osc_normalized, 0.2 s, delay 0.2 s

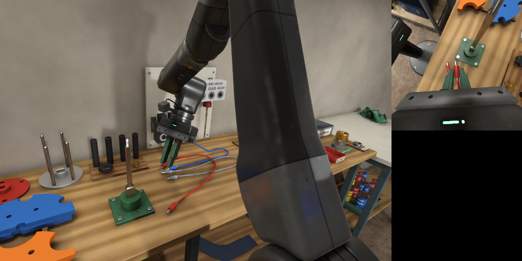R 503 32 1024, -24 40 -88, 85 53 0, 13. Camera -17 212 1360, 82 -42 -39, -43 -90 7

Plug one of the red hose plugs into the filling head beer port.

[0.070, -0.138, 0.126, 0.000, -0.001, -0.219, 1.00]
